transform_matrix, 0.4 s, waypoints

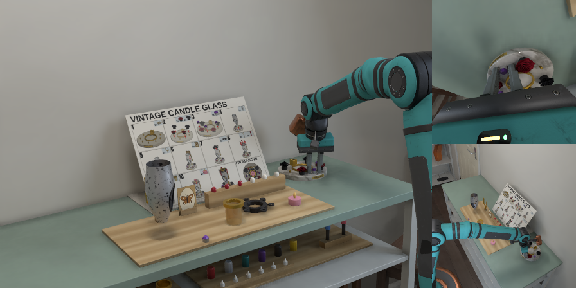R 806 -88 830, 20 -7 -98, 33 94 0, 21. Camera -759 833 1424, 90 -34 -27, -36 -93 -4
matrix: -0.922 0.333 0.197 0.806 0.325 0.943 -0.070 -0.088 -0.209 -0.001 -0.978 0.830; gripper: 0.021

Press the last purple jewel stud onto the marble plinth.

matrix: -0.922 0.341 0.184 0.782 0.334 0.940 -0.067 -0.060 -0.195 0.000 -0.981 0.869
